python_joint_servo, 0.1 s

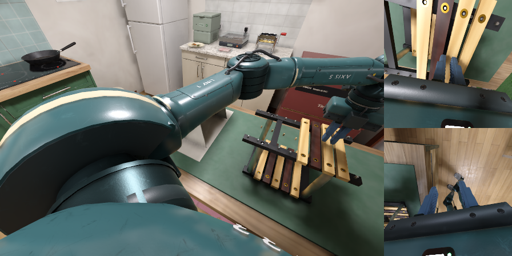R joints 140 74 -125 107 -74 99 -103, 389 -392 320, -1 1 -100, -73 -68 0, 46. L joints 91 14 -86 53 -92 95 66, 600 109 228, 0 0 -100, 44 -90 -1, 11. Torso joints 474. Base. Head 57 43. Camera 76 69 567, 39 62 -68, 84 -54 0
right.servo_j([2.438, 1.299, -2.187, 1.867, -1.292, 1.728, -1.802])
right.gripper.move(0.046)
left.servo_j([1.588, 0.241, -1.495, 0.933, -1.607, 1.649, 1.148])
left.gripper.move(0.011)
torso.move(0.474)
base.move(0.000, 0.000, 0.000)
head.move(0.999, 0.750)

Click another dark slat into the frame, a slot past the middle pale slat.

right.servo_j([2.437, 1.296, -2.187, 1.865, -1.292, 1.726, -1.803])
left.servo_j([1.616, 0.424, -1.473, 1.156, -1.582, 1.692, 1.223])
left.gripper.move(0.046)
head.move(0.997, 0.749)
